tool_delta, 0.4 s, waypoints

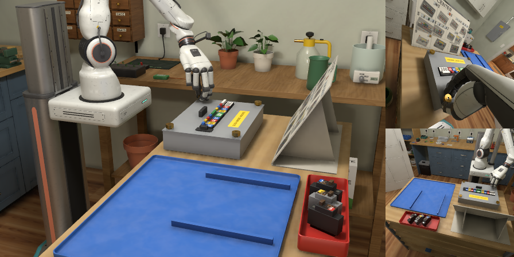R 27 504 1664, 0 100 0, 43 0 -90, 21, tips 21 44 177, 34 85 178, 9 86 177, -14 57 94, -30 56 84. Base. Camera 599, -1 36 93, 100 2 0

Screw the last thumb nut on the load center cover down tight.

R500500500500500544482t501513497i499494498m499495498r500500493l501502494 B500500500
